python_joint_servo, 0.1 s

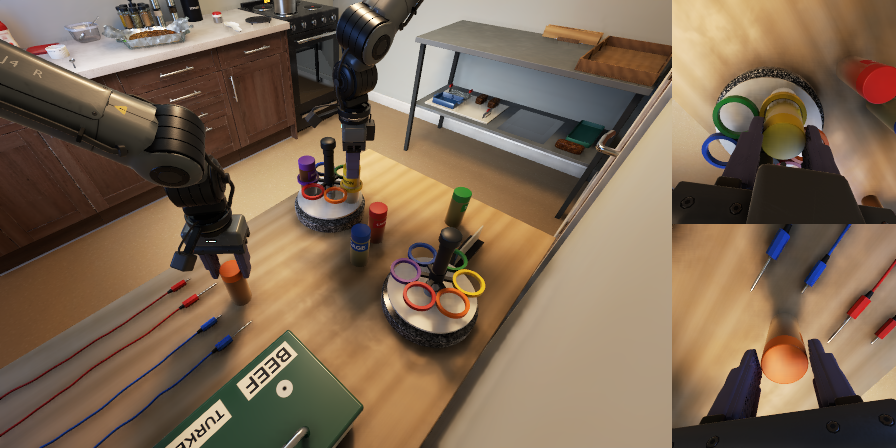R joints 77 52 -124 110 -49 -22 8, 336 -282 99, 0 0 -100, -71 -71 0, 47. L joints 88 13 -128 112 -54 -16 -131, 321 76 146, 0 0 -100, 71 -71 0, 40. Torso joints 728. Base. Camera 738 -401 579, -50 50 -70, 71 70 -1
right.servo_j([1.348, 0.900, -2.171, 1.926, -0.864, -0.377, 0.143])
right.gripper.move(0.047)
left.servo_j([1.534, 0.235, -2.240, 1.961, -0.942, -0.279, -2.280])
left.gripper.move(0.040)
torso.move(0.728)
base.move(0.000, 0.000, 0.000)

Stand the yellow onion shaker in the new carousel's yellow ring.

right.servo_j([1.348, 0.903, -2.172, 1.928, -0.863, -0.378, 0.141])
right.gripper.move(0.007)
left.servo_j([1.532, 0.234, -2.241, 1.959, -0.942, -0.280, -2.280])
left.gripper.move(0.055)
